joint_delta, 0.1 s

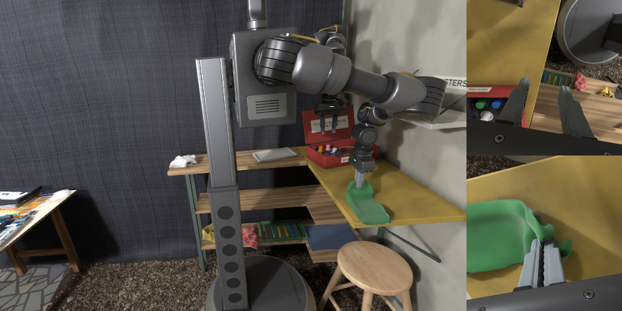R joints 73 5 -108 92 -70 -18 -2, 425 -44 54, 0 1 -100, 3 100 1, 3. L joints 103 10 -109 134 -69 -2 120, 349 99 246, 0 0 -100, -100 3 0, 36. Torso joints 836. Base. Camera -72 -891 548, 0 93 -36, 100 -4 -8

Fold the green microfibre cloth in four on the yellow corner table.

R513540510553500497507499 B500500500
